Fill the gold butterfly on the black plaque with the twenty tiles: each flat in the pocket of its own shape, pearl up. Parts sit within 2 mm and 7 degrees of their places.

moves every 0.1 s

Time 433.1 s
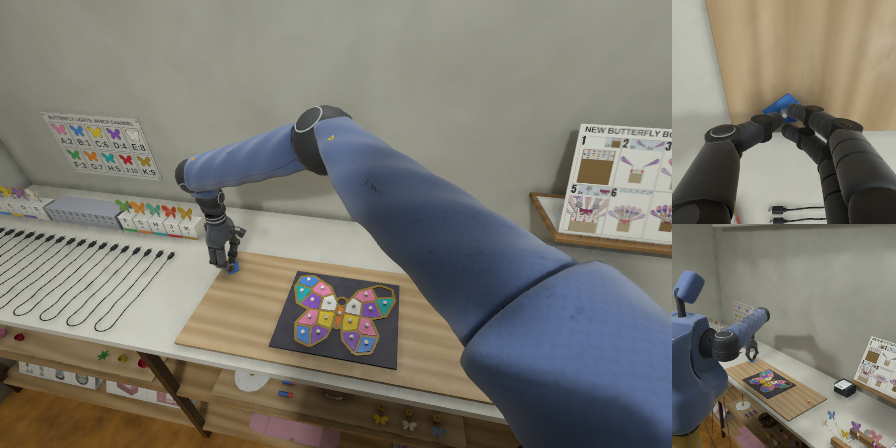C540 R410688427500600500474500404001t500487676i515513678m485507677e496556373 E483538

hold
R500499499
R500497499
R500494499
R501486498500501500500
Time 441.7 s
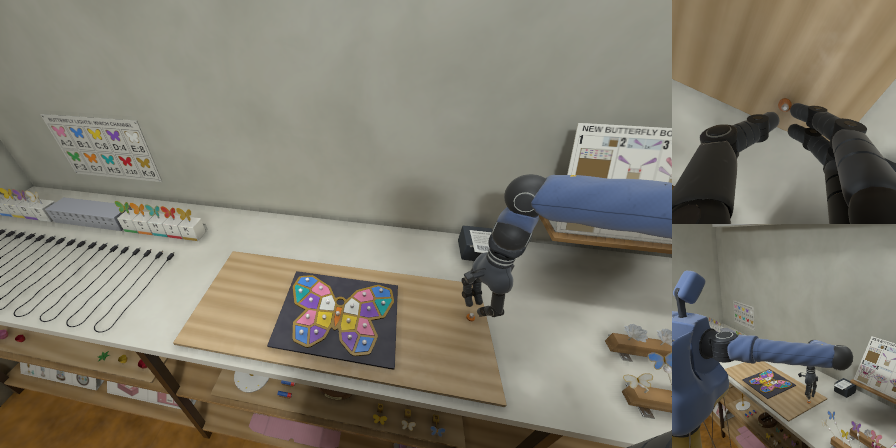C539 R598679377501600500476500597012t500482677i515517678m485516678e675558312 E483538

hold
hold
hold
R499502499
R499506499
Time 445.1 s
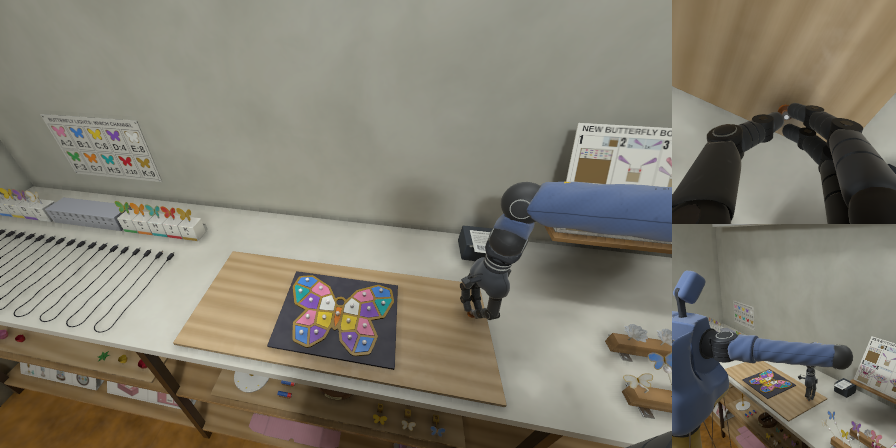C539 R597682377501600500476500597001t500488677i515514679m485509677e674558313 E483538

R480480502
R466489503
R455495505
R450497506e474496540
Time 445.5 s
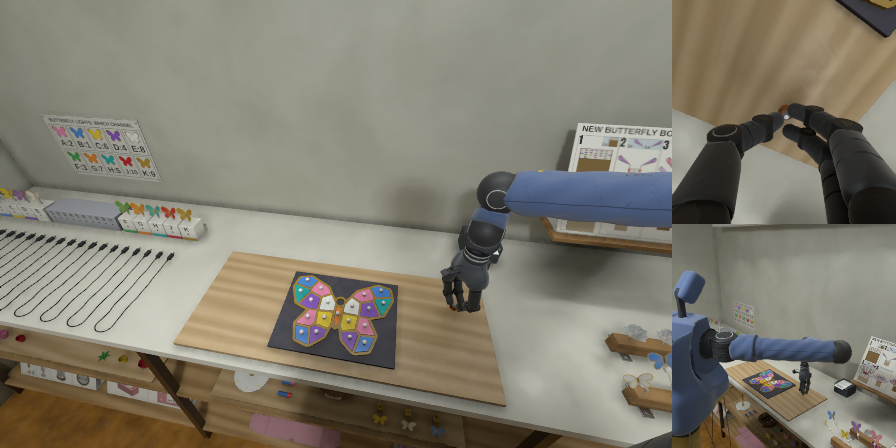C539 R582678380501600500476500597001t500488677i515514679m485509677e668557323 E483538

R450499505e471495539
R449498505500500501500e469496538
R449498505e468500536
R449498505e465500536
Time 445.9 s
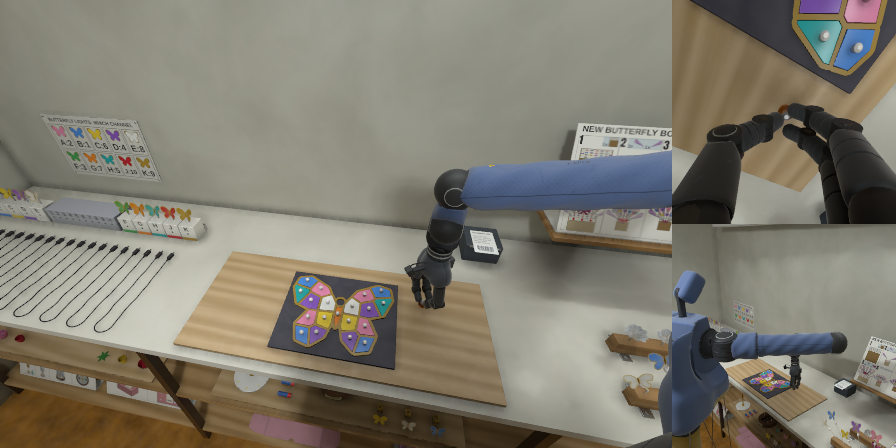C539 R560678382501600500476500597001t500488677i515514679m485509677e654555341 E483538

R449498505e463501535
R449497505e462500533
R449499504e462501531
R450499504e461501529
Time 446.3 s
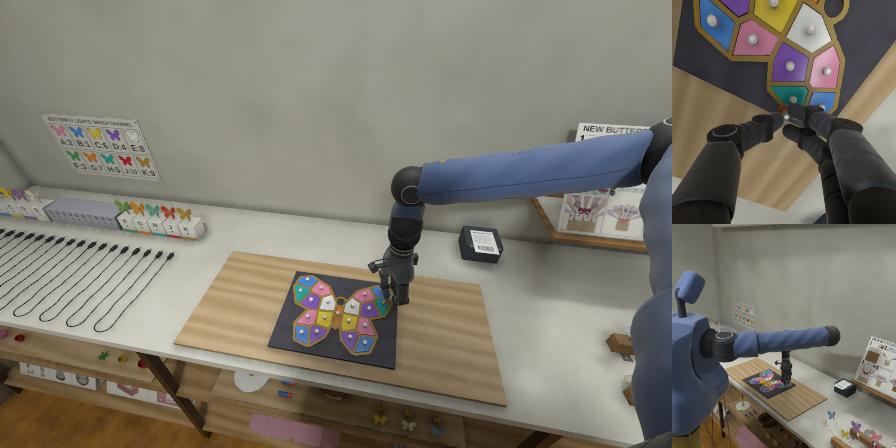C539 R537678385501600500476500597001t500488677i515514679m485509677e636554357 E483538

R450498505
R450498505500501501500
R450499505
R451498505e459501522
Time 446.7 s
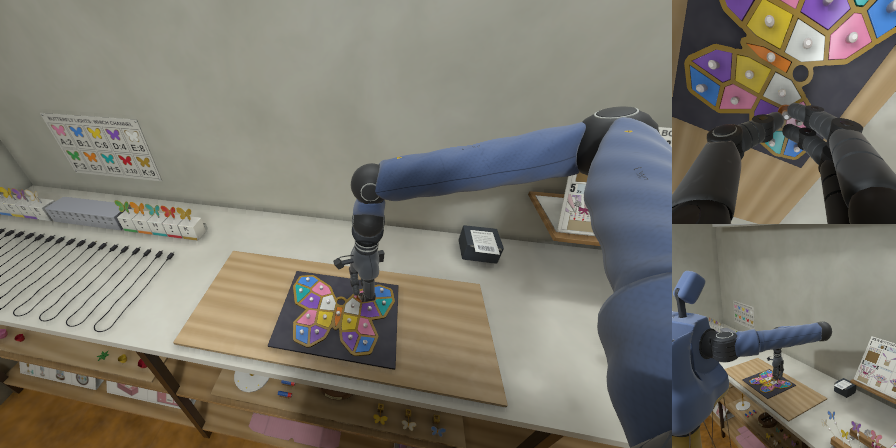C540 R516678387500600499477501597001t500488677i515514679m485509677e617556369 E483538

R459499503e465499517
R470500502
R483506501
R492509500
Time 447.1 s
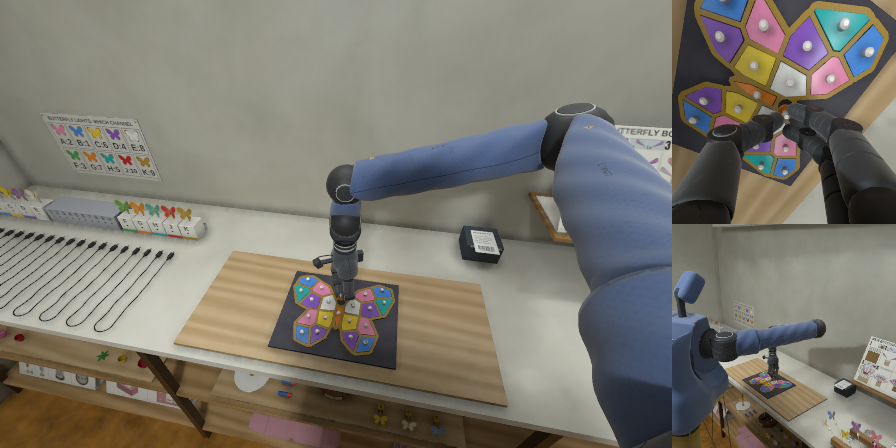C540 R505680389500600499477501597001t500488677i515514679m485509677e605556375 E483538

R498510498
R499506499
R499502500
R499500499
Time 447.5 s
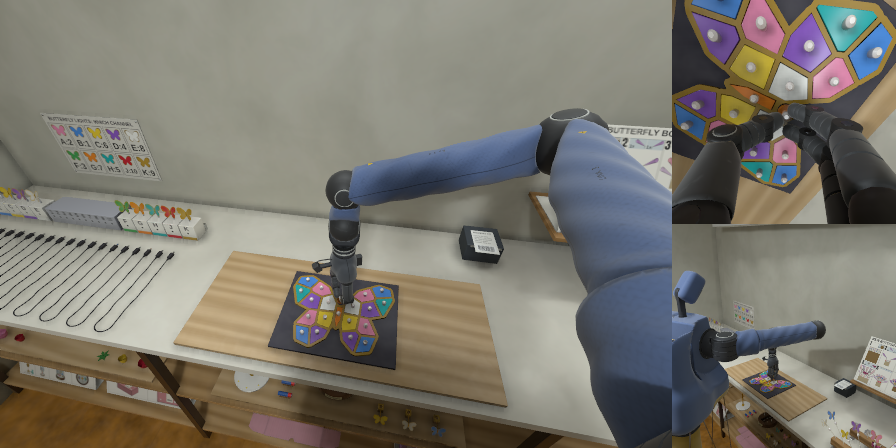C540 R504683389500600500477500597001t500488677i515514679m485509677e604558376 E483538

hold
hold
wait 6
R500500499
R500501499
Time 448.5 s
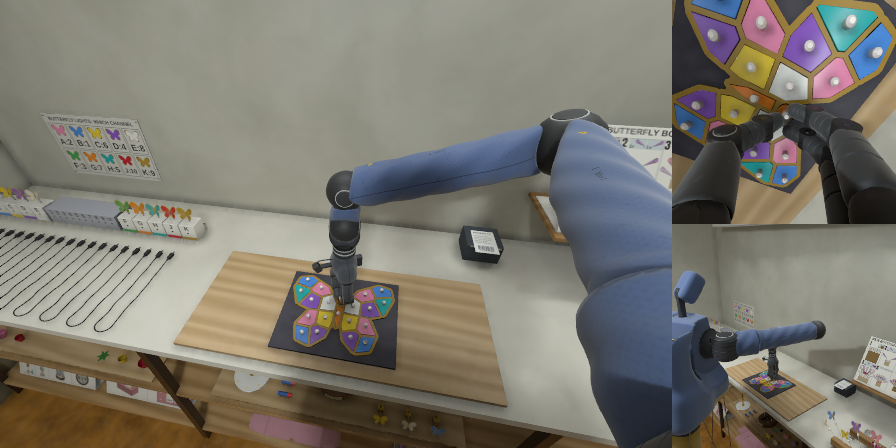C540 R504683389500600500477500597001t500488677i515514679m485509677e604559376 E483538

R500501499
R500501499
R499502498
R499502498
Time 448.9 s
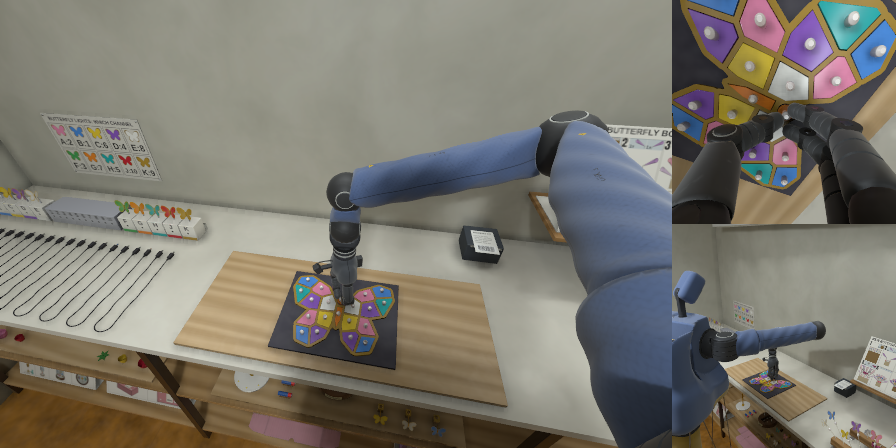C540 R504684389500600500477500597001t500488677i515514678m485509677e604559376 E483538

R500502499
R500501499
hold
hold
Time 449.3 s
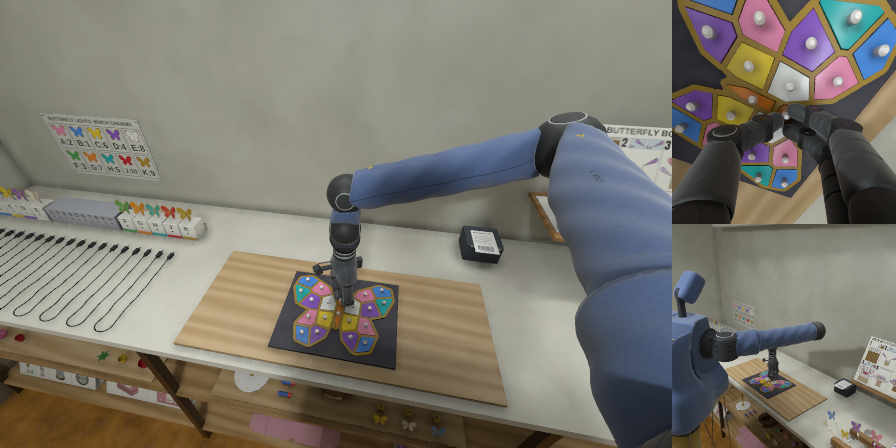C540 R505685389500600500477500597000t500488677i515514678m485509677e604560376 E483538

hold
Rt500501499i500498499
Rt500499500i500499500
Rt500498500i500501500m500502500
Rt500497500i500503500m500503500
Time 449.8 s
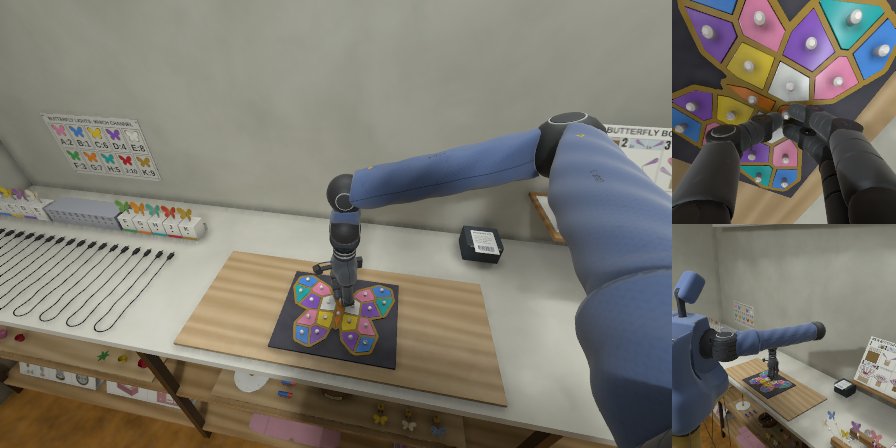C540 R505685389500600500477500597003t500487677i515514678m485510677e604560376 E483538

Rt500496500i500505500m500505500
Rt500494500i500505500m500505500
Rt500494500i500503500m500505501
Ri500499500
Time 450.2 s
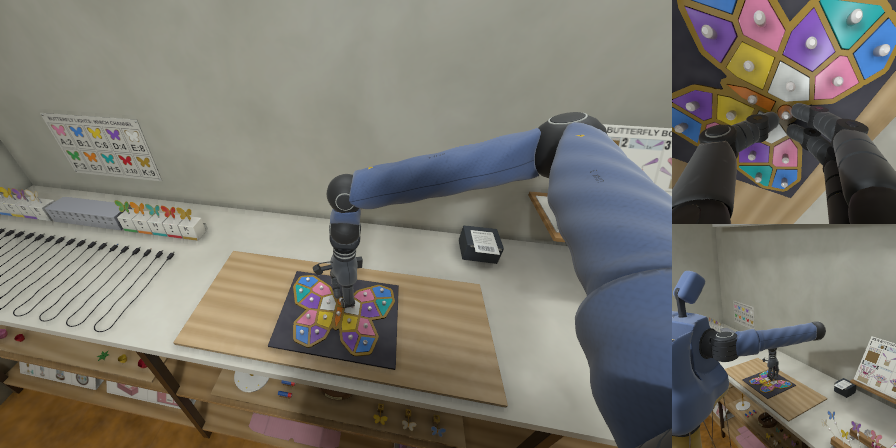C540 R505685389500600500477500597013t500481676i515519678m485515677e604560376 E483538

R499497499t500497501
R499494499t500498501
R499485498t500500501m500501500
R499474498t500502500e504485499
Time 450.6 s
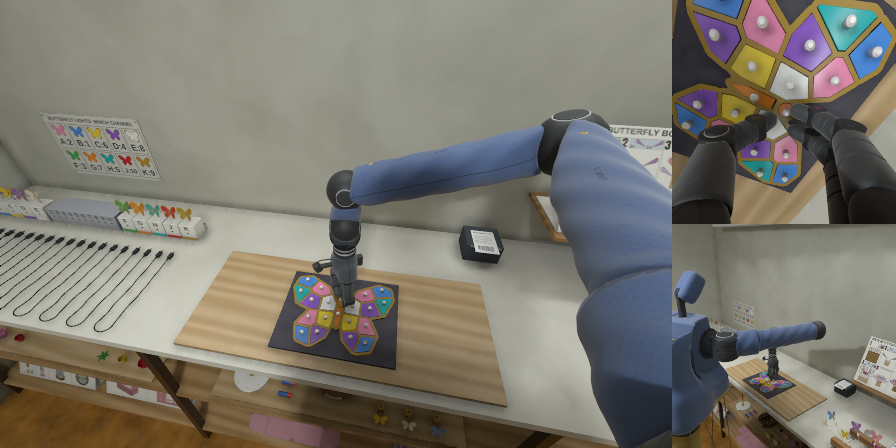C540 R505681388500600500477500597015t500480677i515517678m485517678e605559375 E483538

R499465499
R499459499e502467498
R499460499e499461498
R498461499e497458497
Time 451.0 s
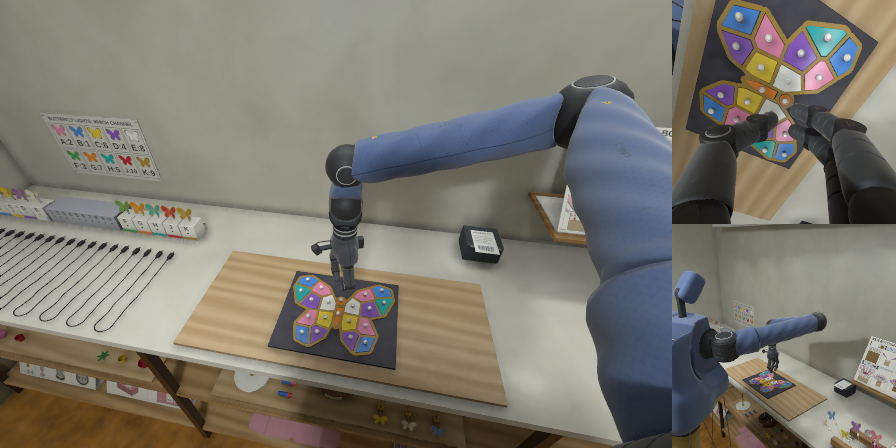C540 R504665389499600500477500597014t500481677i515517678m485517678e605545374 E483538

R499470499e496466497
R500481499e498483498
R500491499e500496499
Re502500499
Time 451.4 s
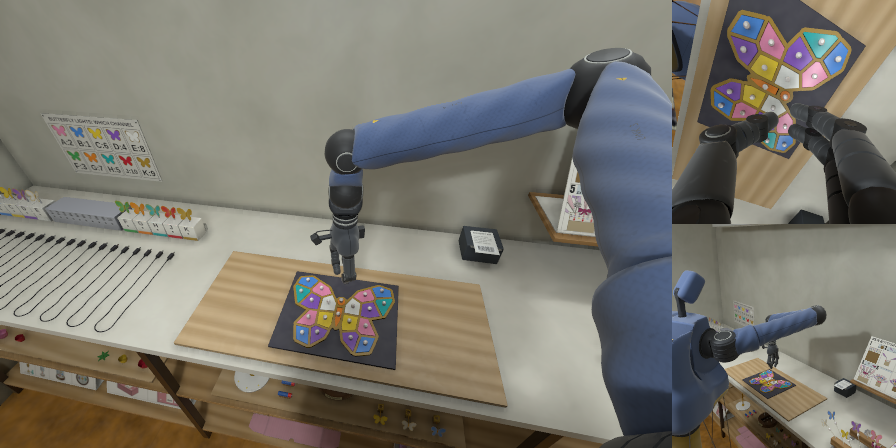C539 R505658389500600500477500597014t500481677i515517678m485517678e605535374 E483538

hold
hold
hold
hold
R499498498500496500500
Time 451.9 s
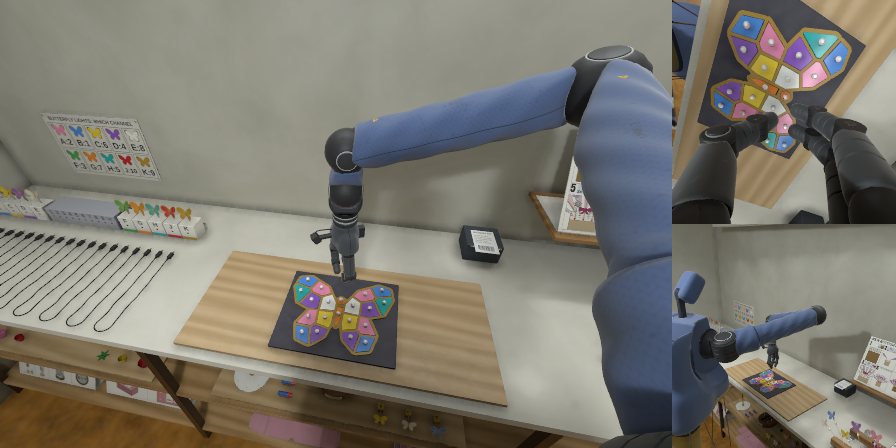C540 R505658389500600500477500597014t500481677i515517678m485517678e605534373 E483538

R498498497500491500500
R497499495500481500500
R497499494500471499500e498495501
R497498493501464499500e496494501
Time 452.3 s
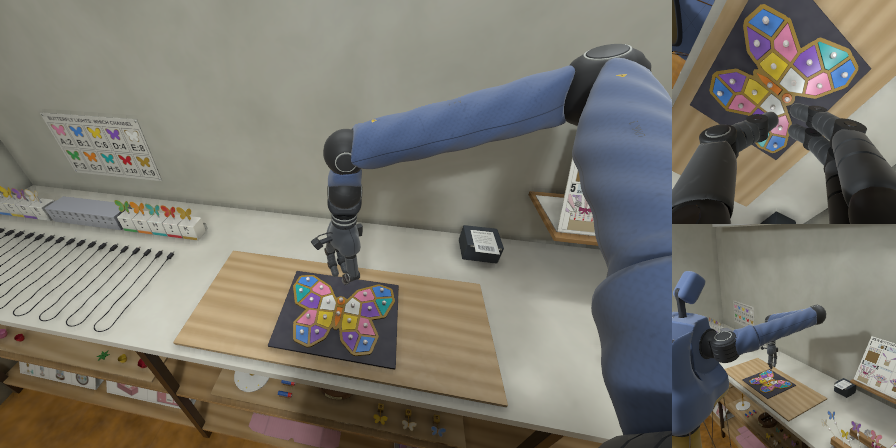C540 R504658387500600499451500587014t500481677i515517678m485517678e603533374 E483538

R496498492501462500500e497495500
R496500491500462500500e497496500
R496499492500462500500e498495500
R496498493500462500500e498494500
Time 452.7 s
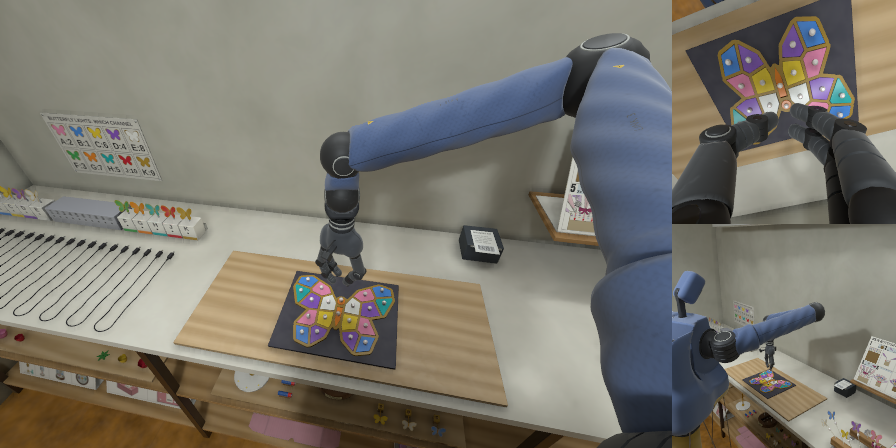C540 R502658384500600500411500545014t500481677i515517678m485517678e601530374 E483538

R497499492500461499500
R496500492500461499500
R496503492500462500500e496499501
R496510492500462500500e495501502
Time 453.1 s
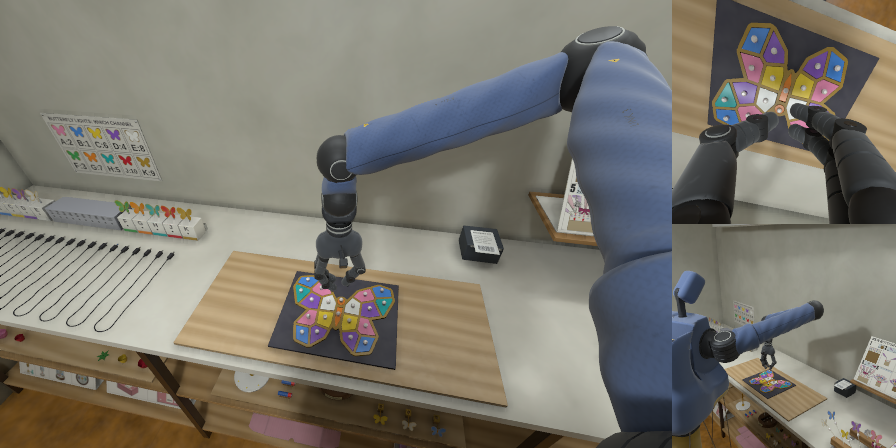C540 R501659382500600500401500487014t500481677i515517678m485517678e599528374 E483538

R497517492500464500500e495506503
R497524493500470500500e493514505
R498529495500476500500e492518506
R498527497500486500500e495516505
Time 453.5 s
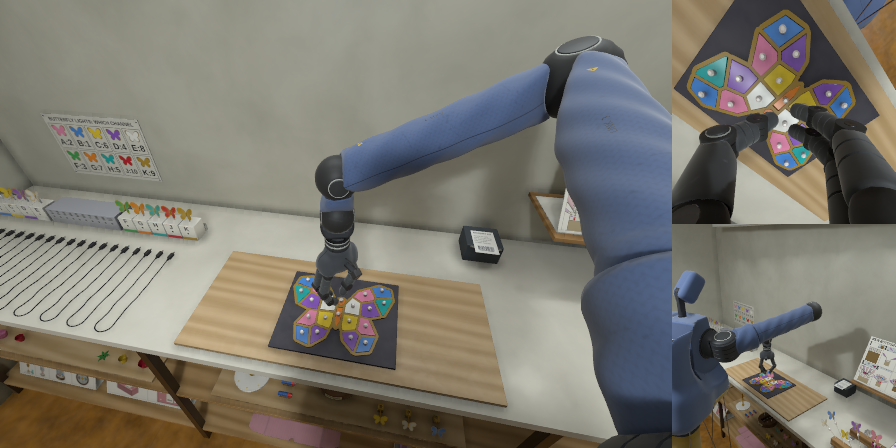C539 R500670379500600500418500443014t500481677i515517678m485517678e595532377 E483538

R499521498501494500500
R500512498
R499505498500500501500
hold
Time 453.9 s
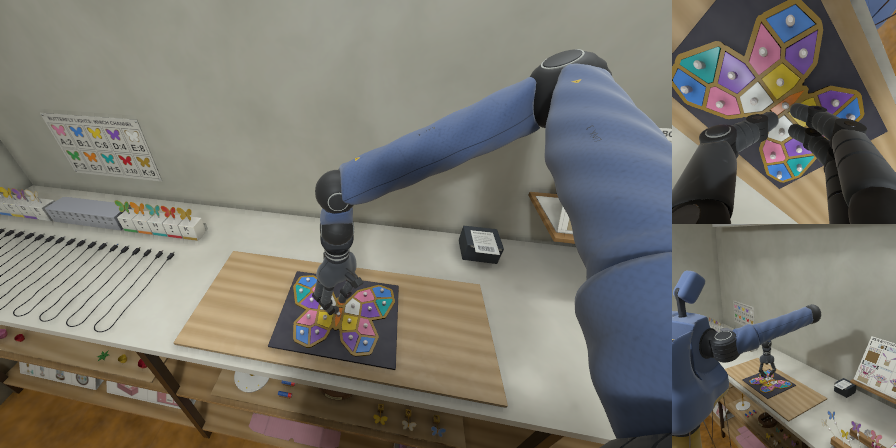C540 R500676379500600500421500439014t500481677i515517678m485517678e594536378 E483538

hold
hold
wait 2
R500502498
R500507497
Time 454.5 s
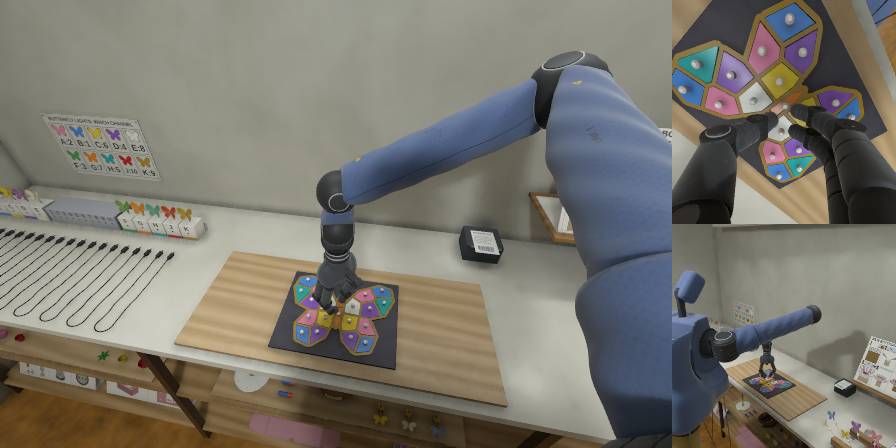C540 R500677379499600500421499439014t500481677i515517678m485517678e594537378 E483538

R500512497
R500514498
R500513498
R499509499
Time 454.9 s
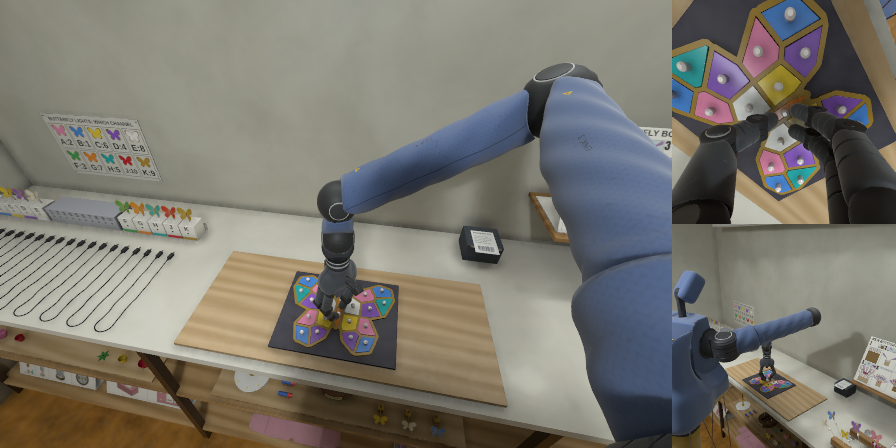C540 R500683378500600500421499439014t500481677i515517678m485517678e593541378 E483538

R499505499
R499502498
R499500498e499499500
hold
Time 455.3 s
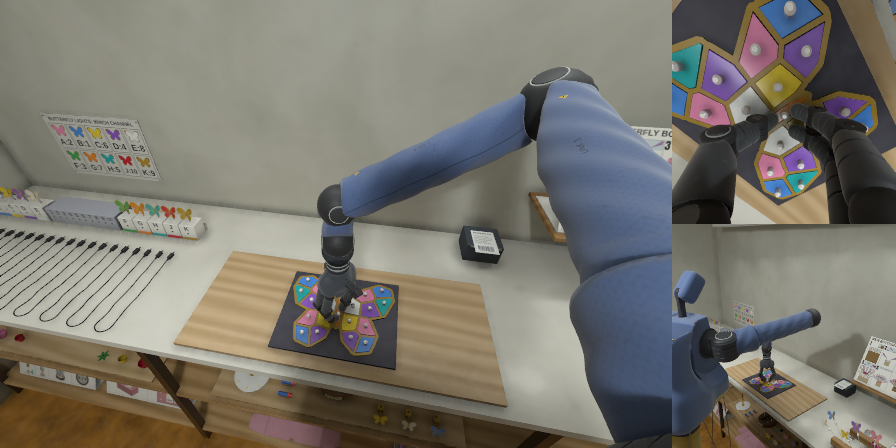C540 R500685378499600500421499439014t500481677i515517678m485517678e592542379 E483538

hold
hold
R500500499
hold
R500500499
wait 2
Rt500505500i500494500m500496500
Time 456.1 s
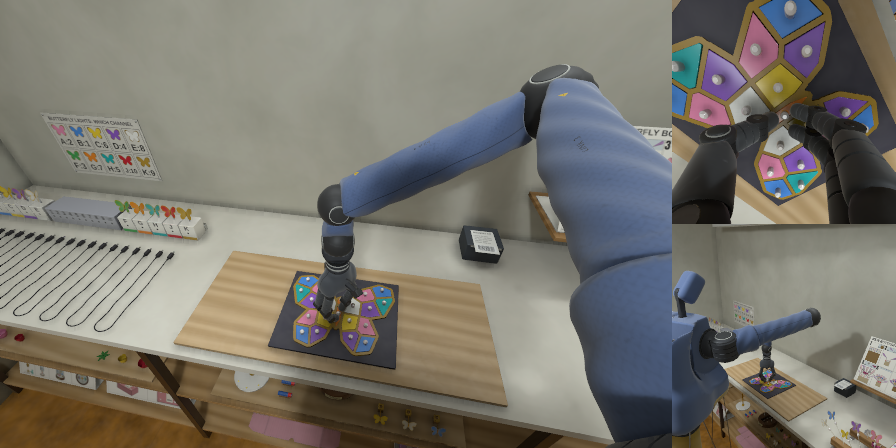C539 R500685378499600500421499439013t500482677i515517678m485517678e592542379 E483538

hold
Rt500505500i500494500m500496500
Rt500505500i500498500m500495500
Rt500500499i500499499
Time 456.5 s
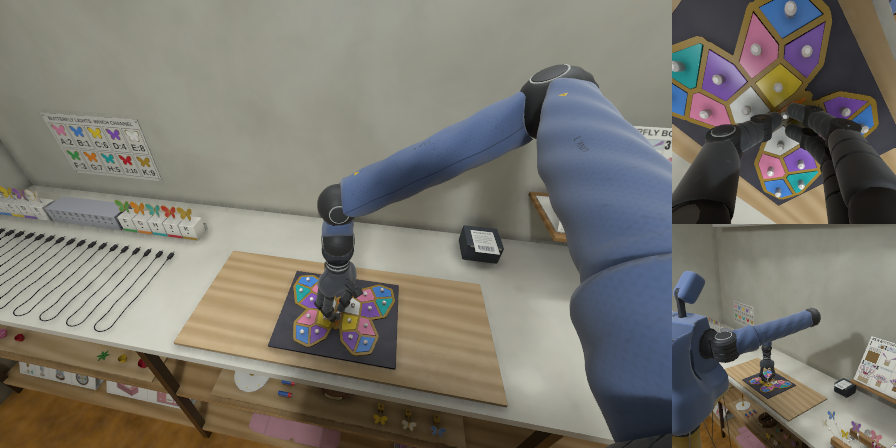C539 R500685378499600500421499439004t500486677i515513679m485512678e592542379 E483538

Rt500500499m500495500
Rt500502499i500498499m500500499
Rt500505499i500496499m500499499
hold
R499499498
hold
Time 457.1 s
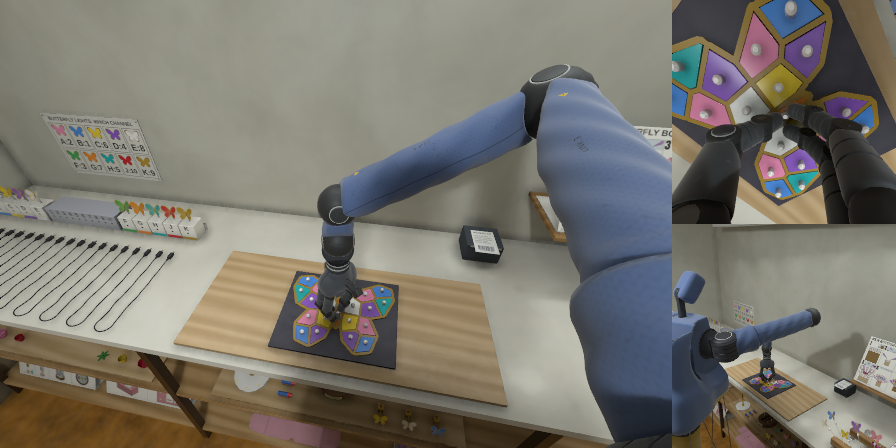C540 R500685378499600500421499439001t500487677i515513678m485509677e592542379 E483538

R499499499
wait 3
R500499500
R500499501
hold
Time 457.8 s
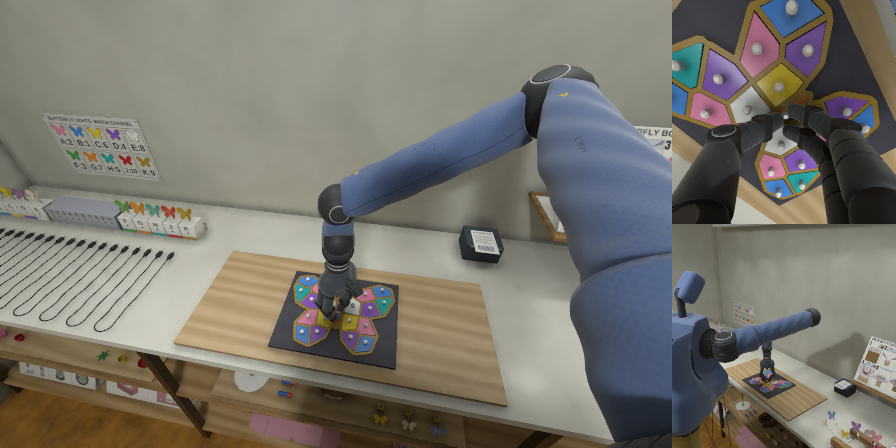C540 R500685379499600500421499439001t500488677i515513678m485509677e593542379 E483538

hold
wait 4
R499498500
hold
hold
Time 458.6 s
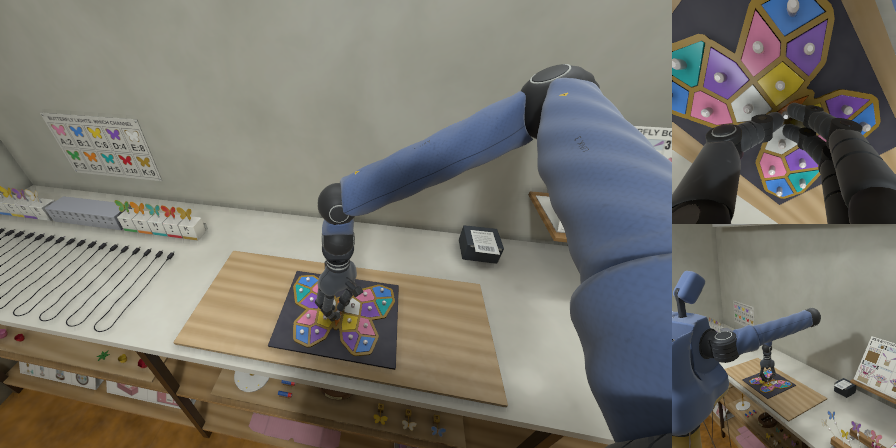C540 R500685379499600500421499439001t500488677i515513679m485509677e593541379 E483538

hold
Rt500501499i500498499
Rt500500499i500499500
Rt500498500i500502500m500502500
Rt500497500i500503500m500503500
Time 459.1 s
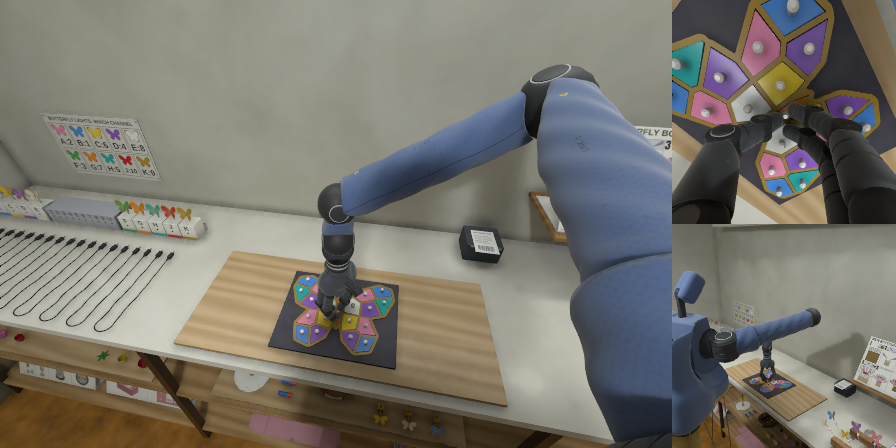C540 R500685379499600500421499439003t500486676i515514679m485509677e593541379 E483538

Rt500496500i500504500m500505500
Rt500496500i500504500m500505500
Ri500502499
Rm500503501
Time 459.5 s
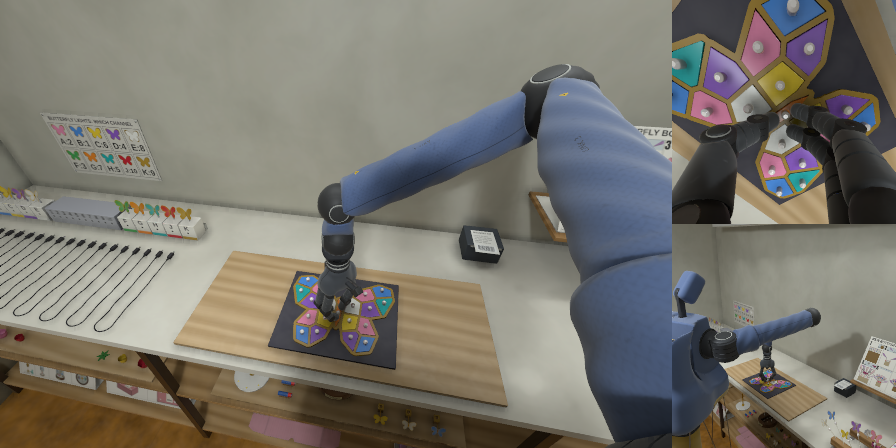C540 R500685379499600500421499439012t500482676i515518678m485514677e593541379 E483538

R500497499i500499500m500502501
R500494499m500502501
R499485498
R499473498
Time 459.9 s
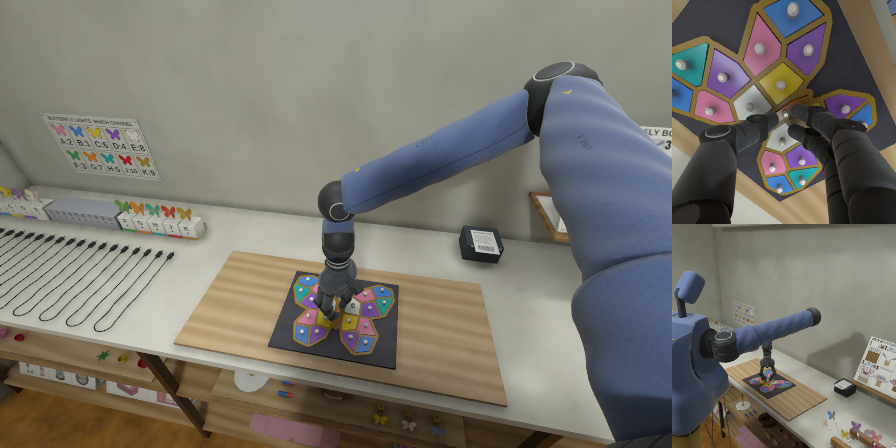C540 R500682379499600500421499439013t500482676i515517678m485516678e593540378 E483538

R499464499
R499459499e506476494
R499458499e506473493
R499457499e507474492
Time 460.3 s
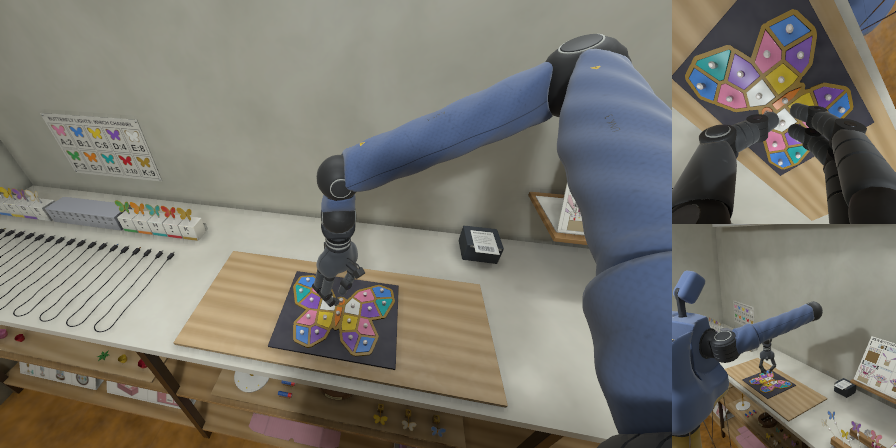C540 R500665379499600500421499439013t500482676i515517678m485517678e597529375 E483538

R499459498
R499461499
R500470499
R499482499
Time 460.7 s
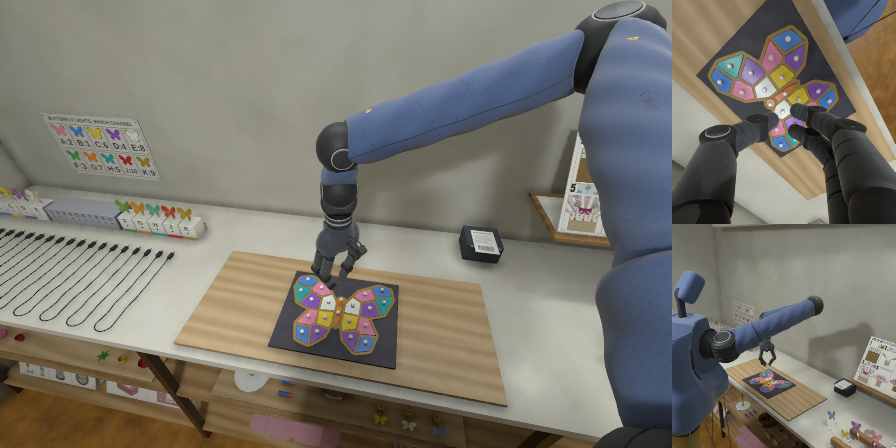C539 R500649379499600500421499439013t500482676i515517678m485517678e600520372 E483538

R499491499
hold
hold
hold
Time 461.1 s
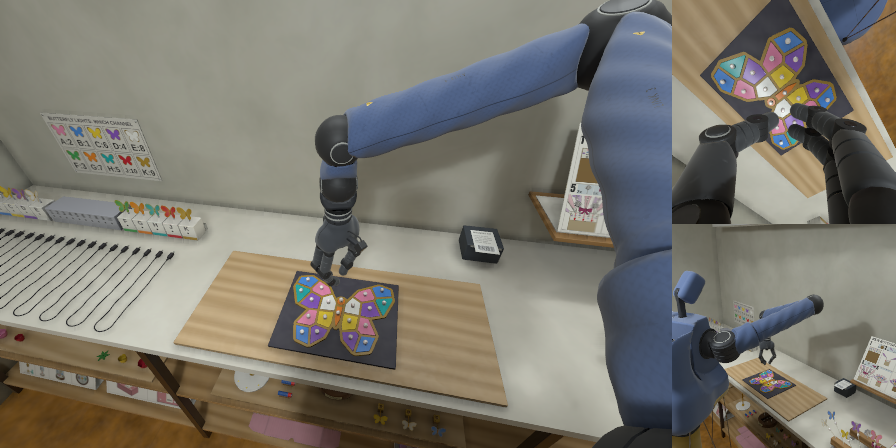C540 R500647379499600500421499439013t500482676i515517678m485517678e600519372 E483538

hold
hold
hold
hold
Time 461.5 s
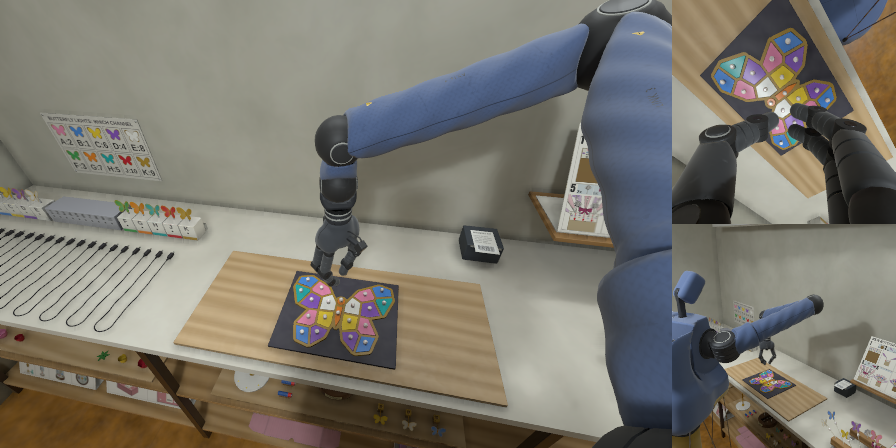C540 R500647379499600500421499439013t500482676i515517678m485517678e600519372 E483538

hold
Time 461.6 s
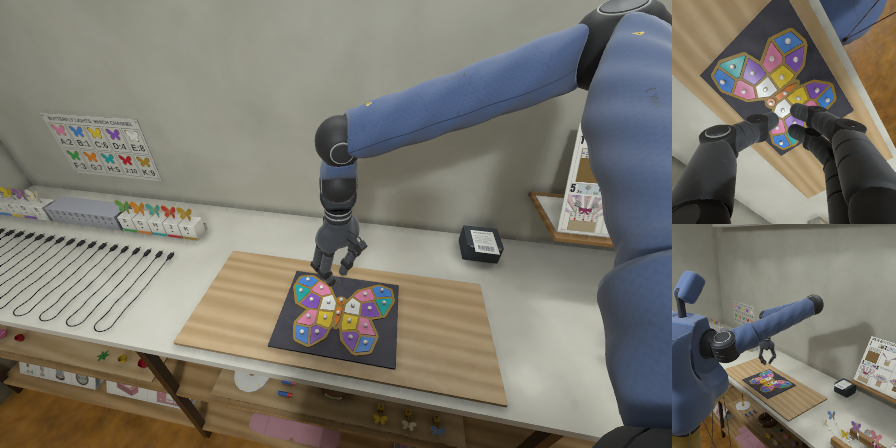C540 R500647379499600500421499439013t500482676i515517678m485517678e600519372 E483538

hold
hold
hold
hold
hold
R499498499
done
